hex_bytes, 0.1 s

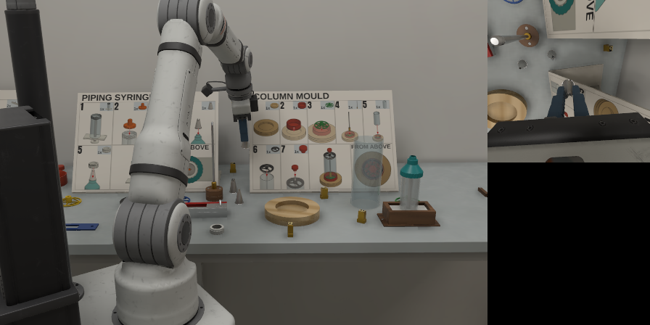R -4 379 1449, 8 96 26, -4 -25 97, 12. Base. Camera 1405, 0 30 95, 100 1 0

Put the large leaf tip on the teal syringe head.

74D77A77683D7EE8E7EAB800800800
